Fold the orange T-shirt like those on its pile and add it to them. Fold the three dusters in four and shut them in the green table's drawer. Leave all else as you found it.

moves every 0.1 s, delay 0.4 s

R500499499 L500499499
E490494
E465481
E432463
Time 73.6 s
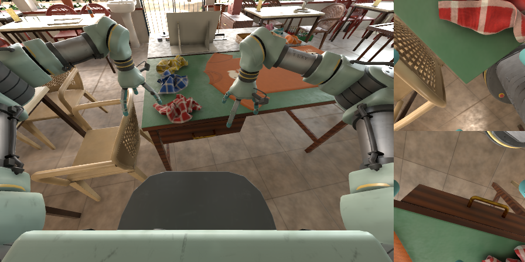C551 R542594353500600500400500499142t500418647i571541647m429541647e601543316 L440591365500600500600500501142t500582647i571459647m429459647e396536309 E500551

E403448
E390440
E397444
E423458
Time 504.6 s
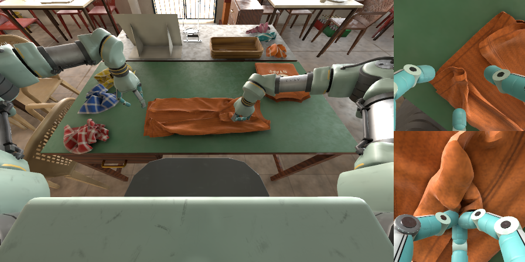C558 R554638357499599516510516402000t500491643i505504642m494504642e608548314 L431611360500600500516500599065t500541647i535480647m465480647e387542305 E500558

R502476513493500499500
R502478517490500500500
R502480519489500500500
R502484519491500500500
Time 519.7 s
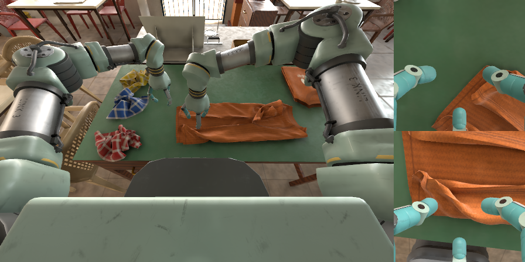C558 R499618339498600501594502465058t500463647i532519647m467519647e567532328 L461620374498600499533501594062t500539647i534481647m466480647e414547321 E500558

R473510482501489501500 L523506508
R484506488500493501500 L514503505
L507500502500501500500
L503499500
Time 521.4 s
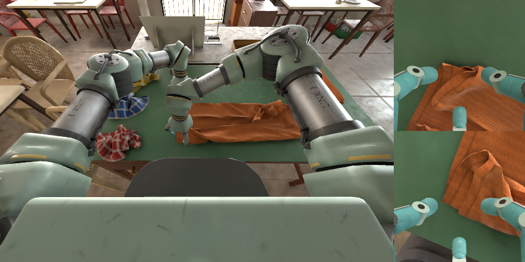C558 R484631327492600506600508495057t500463647i532519647m468518647e552542329 L480631382493600494545509589057t500537647i531482647m468482647e446556328 E500558

R500511499 L500511498
R501508499 L500508498
hold
R500502499
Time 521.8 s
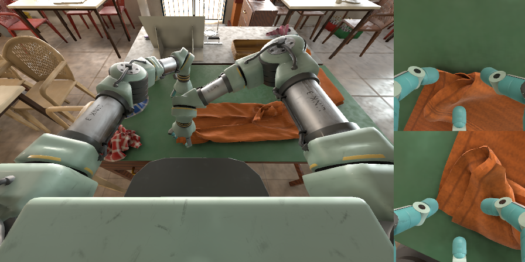C558 R485638327490599509599511498056t500464647i532519647m469518647e553546329 L481638383490599491546512588056t500536647i531482647m469482647e454561327 E500558

hold
Ri499499500
hold
hold
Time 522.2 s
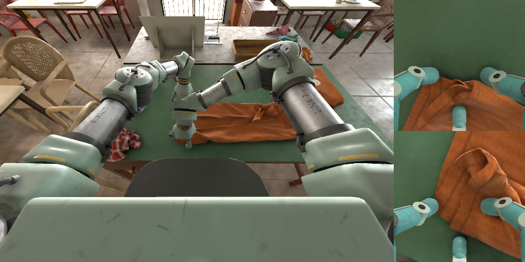C558 R485641327490599509599511498056t500464647i532519647m469518647e553549329 L481641383490599491546512588056t500536647i531482647m469482647e456564326 E500558

hold
hold
Rm499499500 L499499495
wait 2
Ri500500499
hold
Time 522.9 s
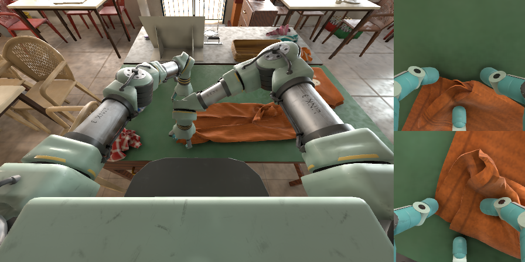C558 R485641327490599508599510498056t500464647i531518647m469518647e552549330 L481641383490599492546512588056t500536647i531482647m469482647e457564327 E500558

hold
Lt500500499
hold
Rt500503499i498499500m502498499 Lt500497499i496502499m503502499
R501500499t500510497i490494498m511494497 L501499497t500491498i488507496m511507497
R502500499t500518494i480489493m520488492 L502499497t500483495i479512491m520512492
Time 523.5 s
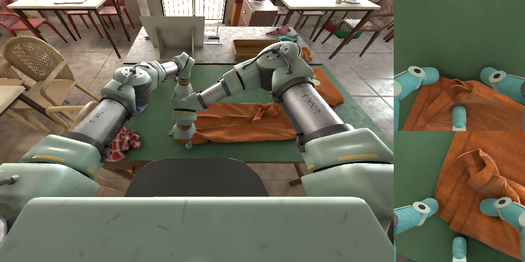C558 R485641327490599508599510498056t500464647i531518646m469518646e552549330 L481641383490599492546512588056t500536646i531482647m469482647e455563327 E500558

R504499499t500526489i469482484m531483484 L503499497t500500501i500500501m501501501
R504499499t500521492i475486487m524486487 Lt500499501i498501501m503501500
R504499499t500489505i512507506m488507507 L503498496t500490498i488507496m512507496
R503499499t500483509i516511510m483511511 L503499496t500476490i473516484m527516484
R503499499t500482508i519512509m481513510 Lt500477489i474515483m526515484
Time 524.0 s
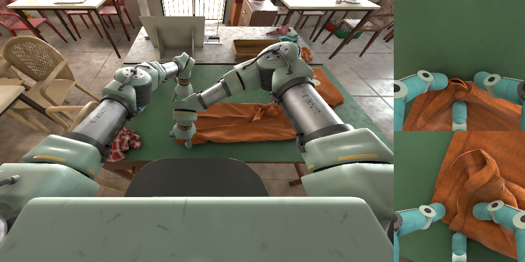C558 R486642327490599509599511498027t500477643i519511642m482510642e553549329 L481642382490599491546512588028t500525643i517490642m481489642e456564327 E500558

Rt500498501i502501502m498502502 L502499497t500487495i485508492m515509492
R503500499t500512497i487492496m513493496 Lt500495499i493503498m507503498
Rt500524490i473484486m526485486 L502499497t500496500i494502499m506502499
R502501499t500528485i466481477m533481477 L502499497t500497500i496501500m504501500
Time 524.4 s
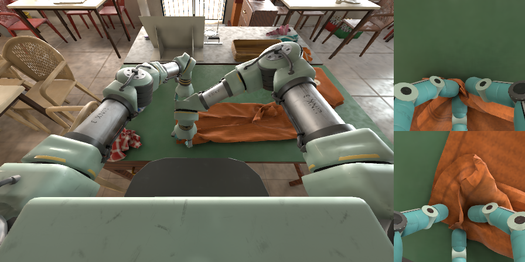C558 R487642327489599509599511498032t500474646i520512645m480511645e554549329 L482642382490599491546512588004t500514641i507497639m492496639e457564327 E500558

R502500499t500519490i477487485m522487485 Lt500497500
Rt500508497i486494493m514494493 L501498497t500499500i499500501m501500501
R502499499t500505499i490496496m510497496 L501498496t500500501i500499502m500499502
R501499499t500503500i493498498m507499498 Lt500501501i502498502m498498502
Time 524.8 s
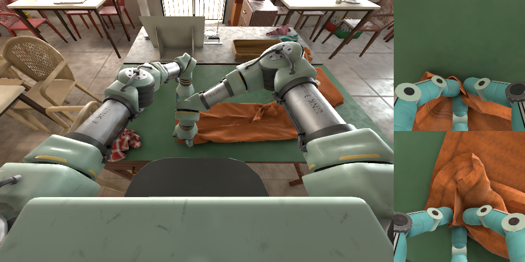C558 R488642327490599509599511498005t500487642i509504641m492504641e554549329 L483642382490599491546512588005t500514643i508497641m492496641e457564326 E500558

Rm506499498 L500499497t500501501i502498502m498498502
R501499499t500503499i494499498m506499498 Lt500501501i503498502m497498502
Rt500505498i492497496m508498497 L500499497t500501502i505497503m496498503
Rt500511495i484493491m515493491 Lt500497499i497502499m503502499
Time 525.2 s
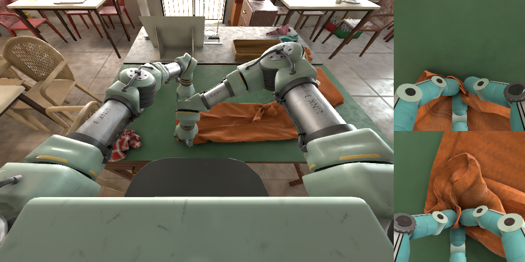C558 R488642327490599509599511498004t500488643i509503642m492502642e555549330 L484642382490599491546512588007t500515644i508496643m491495643e458564326 E500558

R501499499 L501499496t500491496i488507494m511506494
Rt500510495i485493492m514494492 Lt500489495i485508492m513508493
Rt500512494i483492490m517493490 Li487507492m511507493
R501500499t500518489i476488482m523489483 L500498497t500485492i480511486m518511487
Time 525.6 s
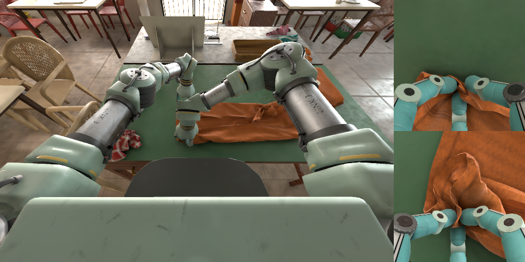C558 R488642327490599509599511498004t500488643i509503643m492503643e555549330 L484642382490599491546512588012t500516646i511493645m489493645e459564326 E500558

Rt500521486i473486478m527487478 Lt500482489i476513482m522513483
R501500499t500523485i470485475m529486475 Lt500476484i470517473m529517475
Rt500523484i470485474 L500498497t500475483i469517471m530517473
R501499499m529485474
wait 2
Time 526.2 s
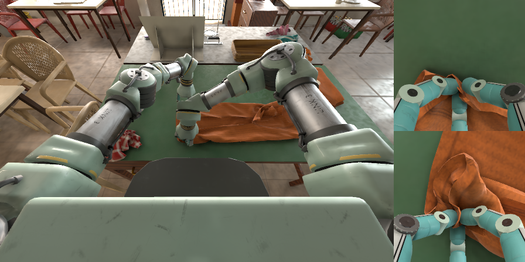C558 R489642328489599509599511498002t500490644i509503643m492502643e555549330 L484642382490599491546512588003t500512644i508496644m493496643e459564326 E500558

hold
L500499497
hold
hold
L500498497
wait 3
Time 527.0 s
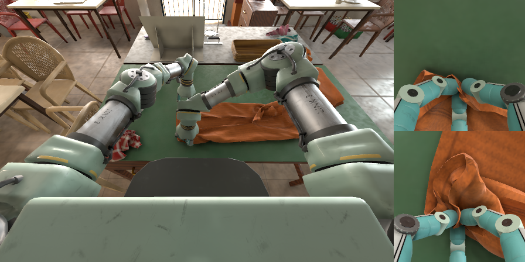C558 R489642328490599509599511498002t500490644i509503643m492502643e556549330 L484642382490599491546512588003t500512644i508496644m493496643e459565326 E500558

hold
R501500499
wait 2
R501496499 L500494497
R501491499 L500489497
R502484499 L500482497
R502478499 L501477497
R503474499 L502474497
R503473499 L503473497
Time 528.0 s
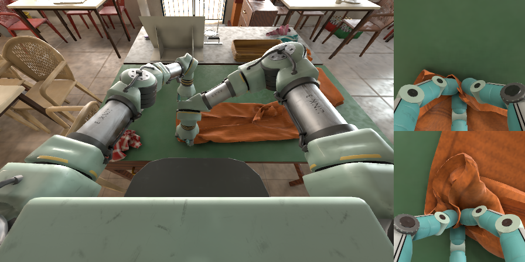C558 R489642327490599509599511498002t500490643i509503643m492502643e556549330 L485642382490599491546512588003t500512644i508496644m493496643e459564326 E500558

R504473499 L504473497
R505473499 L505472497
R506473498 L506472497
R507474499 L507473497
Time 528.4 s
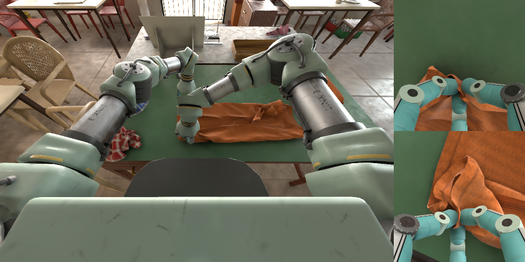C558 R490635328490599509599511498002t500490643i509503643m492502643e557545329 L485635382490599492546512588003t500512644i508496644m493496643e457560327 E500558

R506478498 L506477497
R505482499 L505482497
R503488499 L503489497
R502493499
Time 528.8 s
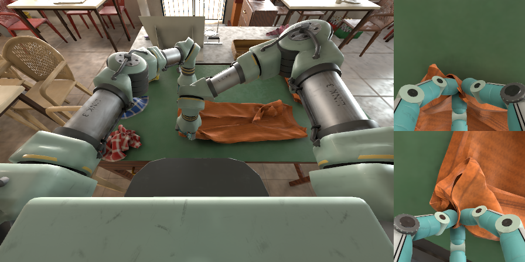C558 R491627328489599509599511498002t500490643i509503643m492502643e560539329 L487627382490599492546512588003t500512644i508496644m493496643e456554328 E500558

hold
L499498498
hold
hold
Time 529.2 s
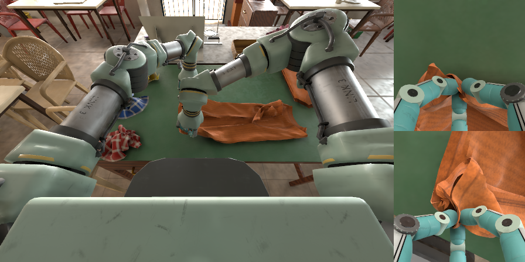C558 R493622328489599509599511498002t500490643i509503643m492502643e562534328 L489621382490599492546512588003t500512644i508496644m493496643e457551328 E500558

hold
R503492498 L502491498501500500500
R507485497 L505484498503500499500
R510478496 L508477499505501498500
R511476495 L509476498505501498500
R511475495 L509475499505500498500
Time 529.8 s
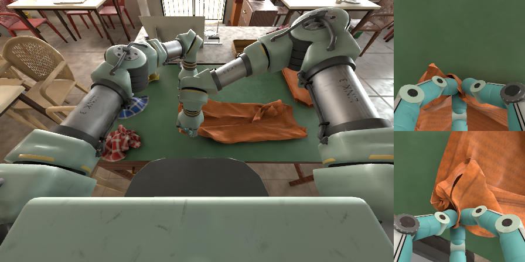C558 R493621328489599509599511498002t500490643i509503643m492502643e563534328 L489621382490599491546512588003t500512644i508496644m493496643e457550328 E500558

R510477496e512482494 L508477499505500498500
R508483497 L506483499
L503490498
hold
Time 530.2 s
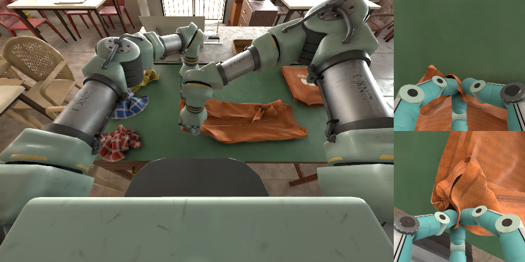C558 R496615327489599509599511498002t500490643i509503643m492502643e566530327 L491615382491600496547507588003t500512644i508496644m493496643e455546328 E500558

hold
hold
hold
hold
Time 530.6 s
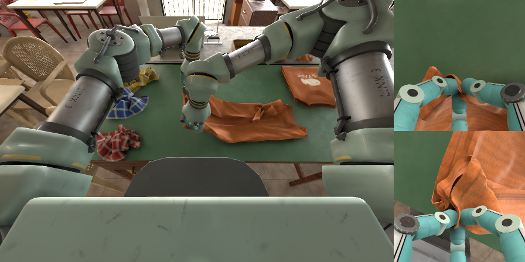C558 R498610326489599509599511498002t500490643i509503643m492502643e569524326 L493610383493600500547503588003t500512644i508496644m493496643e453542328 E500558

L499498499
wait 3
L500499498
hold
hold
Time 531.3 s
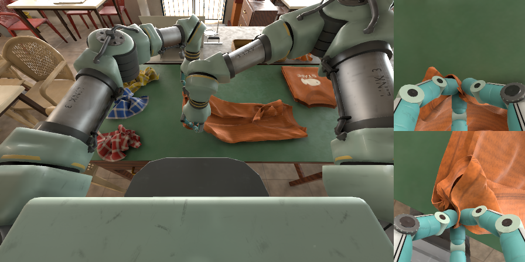C558 R499610326489599509599511498002t500490643i509503643m492502643e569524325 L493610383493600500547503588003t500512644i508496644m493496643e453542328 E500558

B500498500
B500492500
B501484500
B502475500
B502467500
B502459499
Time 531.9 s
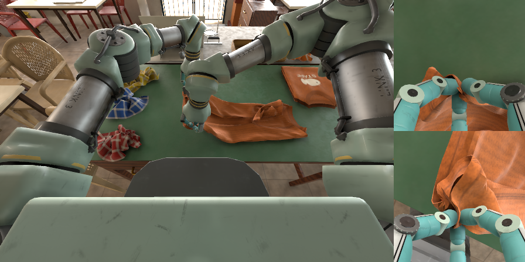C558 R499610326490599509599511498002t500490643i509503643m492502643e569524325 L494610383493600500547503588003t500512644i508496644m493496643e454542328 E500558

B502452499
B503446500
B503441500
B503437500
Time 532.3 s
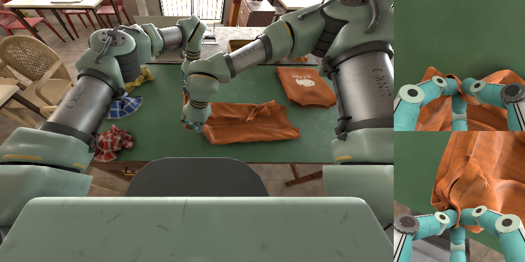C558 R499610326490599509599510498002t500490643i509503643m492502643e568524325 L494610383493600500547503588003t500512644i508496644m493496643e453542328 E500558

B503433499
B504431499
B504431499
B504432500
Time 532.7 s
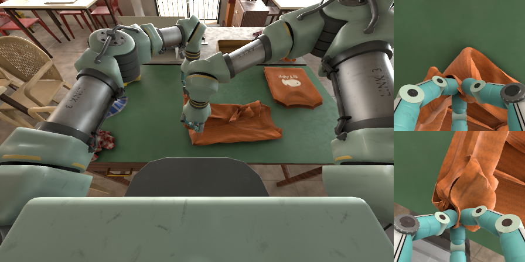C558 R499610326490599509599511498002t500490643i509503643m492502643e566524325 L494610383493600500547503588003t500512644i508496644m493496643e451542328 E500558

B503433500
B503435500
B503439499
B503444499
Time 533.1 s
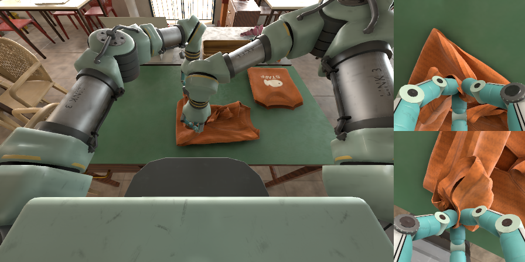C558 R498610326489599509599511498002t500490643i509503643m492502643e565524325 L493610383493600500547504588003t500512644i508496644m493496643e449542328 E500558

B503449500
B503456500
B502463500
B501471500
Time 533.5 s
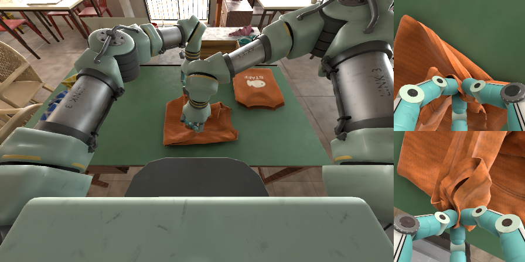C558 R498610326489599509599511498002t500490643i509503643m492502643e565524325 L493610383493600500547504588003t500512644i508496644m493496643e450542328 E500558

B501479500
B501488500
hold
hold
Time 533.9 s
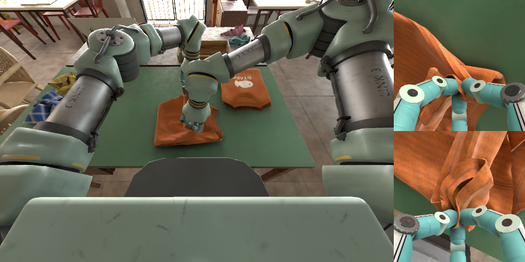C558 R498610326489599509599511498002t500490643i509503643m492502643e566524325 L493610383493600500547504588003t500512644i508496644m493496643e451542328 E500558

hold
hold
hold
hold
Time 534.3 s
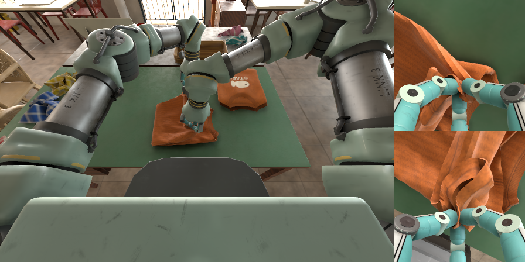C558 R498610326489599509599511498002t500490643i509503643m492502643e568524325 L493610383493600500547504588003t500512644i508496644m493496643e452542328 E500558

hold
hold
hold
hold
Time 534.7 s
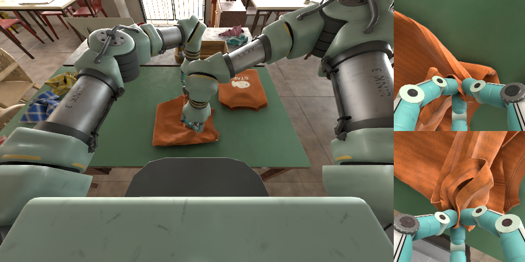C558 R499610326490599509599511498002t500490643i509503643m492502643e569524325 L493610383493600500547503588003t500512644i508496644m493496643e454542328 E500558

hold
hold
hold
R503503499501500501500 L502502498501500501500
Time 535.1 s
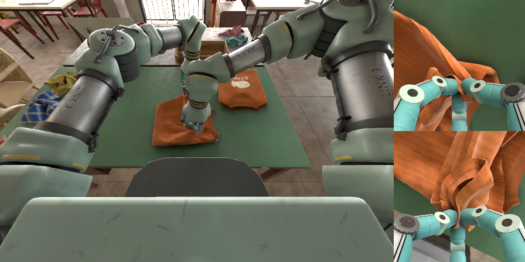C558 R499610326489599509599511498002t500490643i509503643m492502643e569524325 L493610383493600500547504588003t500512644i508496644m493496643e454542328 E500558

R506507499501501503500 L504506498502500502500
R511513499502501506500 L509513498503500505500
R515518499503501508500 L512517498504500506500
R517522499503501509500 L515521498505500507500
R517523499503502510500 L515522497505500508500
R516523499503502510500 L514522497505500508500
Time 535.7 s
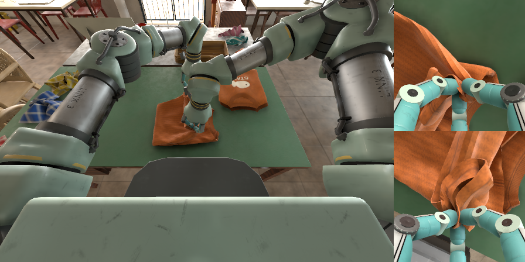C558 R500611326488599509599512497002t500490643i509503643m492502643e570525325 L494611383492600501547503588003t500512644i508496644m493496643e454543328 E500558

R516524499504502510500 L512522497505500508500
R515524499504502509500 L511523497506500507500
R515525499504502509500 L511523498507500507500
R514525499504502509500 L510523497507500506500
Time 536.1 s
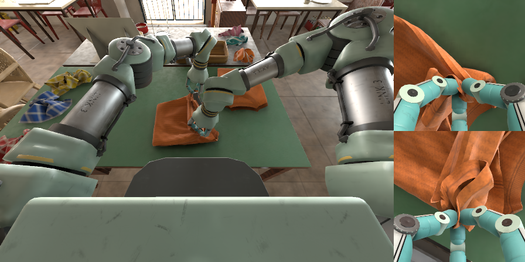C558 R504619327478597513597523496002t500490643i509503643m492502643e580532325 L498618383484598506546503589003t500512644i508496644m493496643e461546327 E500558

R513524499504502509500 L510522497507501506500
R511521499504502508500 L507519497506501505500
R509516499503501506500 L505515497505501504500
R505510499502501504500 L502508497503500503500
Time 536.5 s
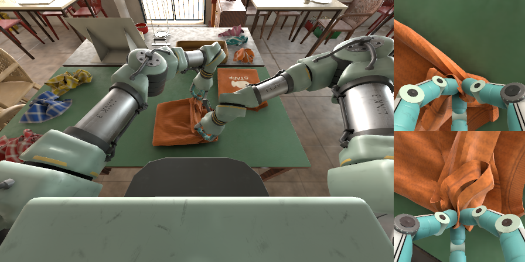C558 R509627327468593517594533495002t500490643i509503643m492502643e590543323 L502626383475596512546501589003t500512644i508496644m493496643e469552326 E500558

hold
hold
hold
hold
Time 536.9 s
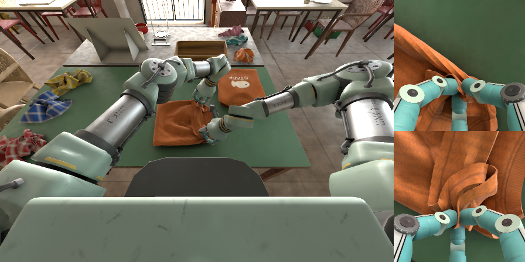C558 R512634327460589521591542495002t500490643i509503643m492502643e599553318 L505632383470594518547498588003t500512644i508496644m493496643e474557324 E500558

hold
hold
R498498499 L498499498
hold
R497498500
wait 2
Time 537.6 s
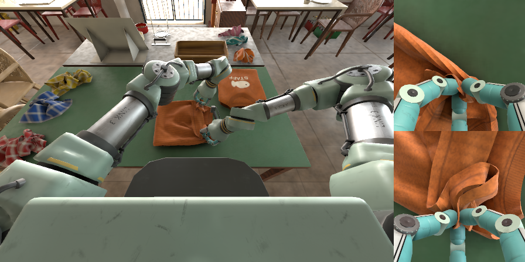C558 R513635327459589522590543495002t500490643i509503643m492502643e601555317 L505633383469593518547498588003t500512644i508496644m493496643e476558323 E500558

hold
hold
hold
hold
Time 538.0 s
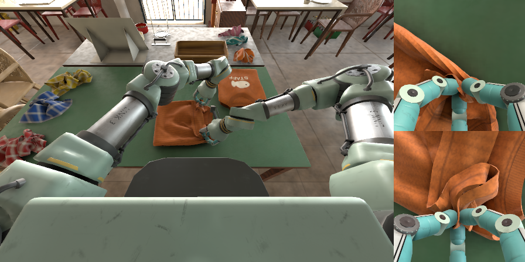C558 R512634328459589522590543495002t500490643i509503643m492502643e601555318 L505633383469593518547498588003t500512644i508496644m493496643e476558323 E500558

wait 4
R499499498500500499500
Rt500522485i470485475m529486475 L498498498500500499500t500476484i470517473m529517474
R499499498500500497500t500521486i471486477m528486477 L498499498500500498500t500477485i471516475m527516476
R499499499499500496500i472486477m527487477e492493505 L497499498499500497500t500478486i472516476m526515477
R498498499499500496500t500515491i478490485m521491485e489492506 L497499498499500497500t500484491i479512484m520512485
R498498499499500496500t500501499i495500498m504500498e488492506 L497499498499500497500t500497499i496502497m504502498
R497499499500500496500t500491503i507507503m492507503e490494506 L497499498499500496500t500507502i508495502m492495503
R497499499500501496500t500490503i509508504m490509504e488495506 Lt500508502i510494502m490494503
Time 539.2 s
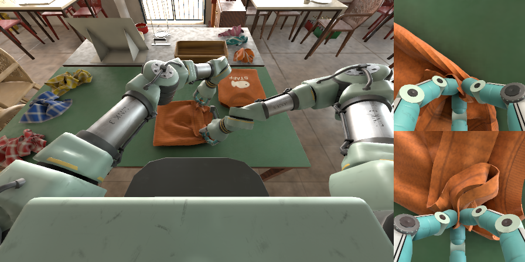C558 R512634328460589522591542495002t500490643i509503643m492502643e600555318 L505633383469593518547498588003t500512644i508496644m493496643e475557324 E500558

R497499499500501496500t500486503i513510504m486511504 L497498499499500496500t500513502i514492503m485492503
R497499499499501495500t500494501i507505502m493505502 L496499498499501497500t500506502i507496502m492496502
R497499499499500495500t500493500i507504500m493504500 L496499498499501497500t500507501i507496501m492496501
R497498499499500495500t500498500i503501500m498501500 L496499498499500497500t500503500i503498500m495497500
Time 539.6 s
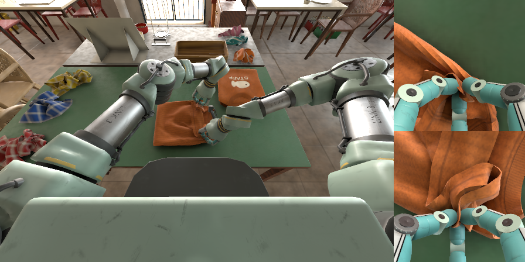C558 R512634327464591521593537495006t500487644i510504644m491503644e597552320 L504633383473595517546497588006t500513645i509495644m492495644e473557324 E500558

R495498499499500495500t500494500i506503500m494503500 L495498498499500496500t500506500i506497500m491495500
R494498499498500494500t500497500i503501500m497502500 L494498498498500495500t500502500i502499500m495497500
R492499501498501492500t500493500i506503500m493504500 L492498497497500494500t500507500i506496500m494496500
R491499502497501491500t500497500i503501500m497502500 L492499496497500493500t500503500i503498500m498499500
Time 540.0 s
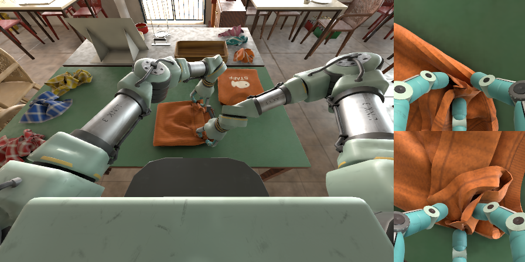C558 R512635328469593521594533493032t500476647i520513647m480512647e593550322 L504634383476596516547497588031t500524647i520488647m480489647e470557325 E500558

R491499502497500491500t500493500i507504500m493504500 L491499496497500493500t500508500i507496500m495497500
R493498502497500491500 L494499496497500493500
R499499501 L499499496
R506499501 L506499496500500498500m498498500
